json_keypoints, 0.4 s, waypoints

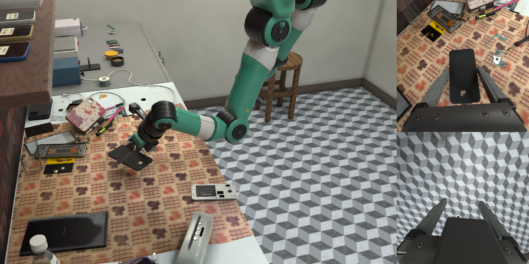R 274 -327 533, 0 0 -100, 0 -100 0, 80. L 315 452 833, 61 -9 -79, -15 -99 0, 70. Base. Camera -359 1232 1562, 41 -74 -54, -87 -49 0
{"right": {"points": [274.0, -326.7, 652.7, 273.9, -276.9, 532.6, 273.9, -376.9, 532.8]}, "left": {"points": [242.2, 462.1, 927.7, 308.9, 407.2, 833.1, 322.1, 496.0, 833.4]}, "base": [0.0, 0.0, 0.000]}

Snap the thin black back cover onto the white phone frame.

{"right": {"points": [274.0, -326.6, 652.7, 274.0, -276.7, 532.7, 274.0, -376.7, 532.7]}, "left": {"points": [218.0, 433.1, 929.7, 293.1, 395.3, 835.2, 291.1, 475.1, 835.4]}}
